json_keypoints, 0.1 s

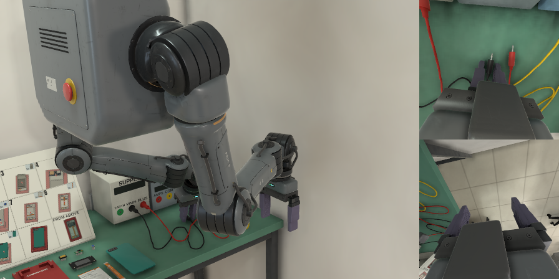R 463 -22 114, 0 0 -100, 0 -100 0, 94. L 396 325 16, 5 37 -93, 99 -13 0, 22. Base. Camera -435 -935 764, 57 76 -31, 80 -60 -4
{"right": {"points": [462.8, -22.0, 234.1, 462.8, 35.0, 114.2, 462.8, -79.0, 114.1]}, "left": {"points": [390.3, 280.8, 127.7, 417.0, 322.4, 16.4, 375.3, 328.1, 16.4]}, "base": [0.0, 0.0, 0.000]}

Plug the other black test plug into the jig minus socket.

{"right": {"points": [462.8, -21.9, 233.9, 462.8, 35.1, 113.9, 462.8, -78.9, 113.9]}, "left": {"points": [390.1, 280.9, 127.8, 406.2, 323.9, 16.4, 385.6, 326.7, 16.5]}, "base": [0.0, 0.1, 0.000]}
